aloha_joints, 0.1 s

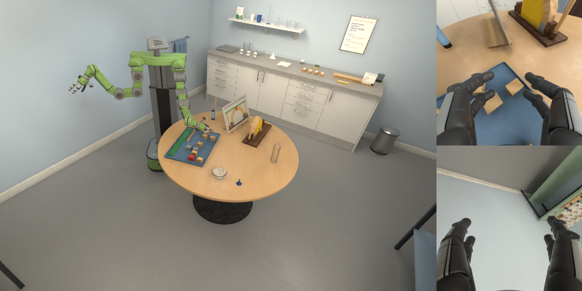R joints 70 8 67 77 128 137 67, 267 -712 343, 24 -66 -71, 94 -3 35, 126, tips 18 -74 147, 18 74 147, -18 74 147, -18 -74 147. L joints 14 29 42 28 2 -142 -119, 516 498 124, -43 67 -61, 84 54 0, 51, tips 18 34 147, 18 -34 147, -18 -34 146, -18 34 146. Torso joints 605. Base. Camera 2314 469 1332, -79 6 -61, 3 100 6
[0.241, 0.502, 0.725, 0.481, 0.039, -2.474, -2.084, 0.41, 0.018, 0.034, 0.147, 0.018, -0.034, 0.147, -0.018, -0.034, 0.146, -0.018, 0.034, 0.146, 1.228, 0.142, 1.178, 1.341, 2.240, 2.398, 1.172, 1.00, 0.018, -0.074, 0.147, 0.018, 0.074, 0.147, -0.018, 0.074, 0.147, -0.018, -0.074, 0.147, 0.605, 0.000, 0.000, 0.000]

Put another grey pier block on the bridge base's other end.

[0.233, 0.571, 0.714, 0.411, 0.166, -2.504, -1.950, 0.41, 0.018, 0.034, 0.147, 0.018, -0.034, 0.147, -0.018, -0.034, 0.146, -0.018, 0.034, 0.146, 1.227, 0.143, 1.177, 1.340, 2.239, 2.397, 1.173, 1.00, 0.018, -0.074, 0.147, 0.018, 0.074, 0.147, -0.018, 0.074, 0.147, -0.018, -0.074, 0.147, 0.605, 0.000, 0.000, 0.000]
